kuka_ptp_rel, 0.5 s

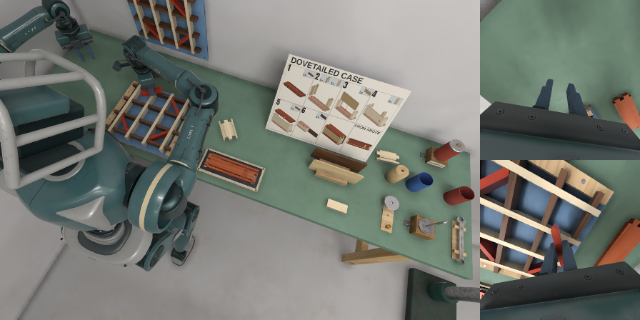R joints 92 -2 -88 72 -88 92 -54, 456 86 954, -1 0 -100, 78 62 -1, 11. L joints 91 62 -83 87 -89 99 -109, 489 381 984, 0 -1 -100, 71 -71 0, 28. Torso joints 366. Base. Camera -64 -432 1783, 40 9 -91, 35 -94 6

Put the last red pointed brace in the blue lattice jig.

R: PTP_REL {A1 -1.53, A2 -6.79, A3 -1.07, A4 -6.44, A5 -0.88, A6 -1.59, A7 -4.90}
R: GRIP(0.0)
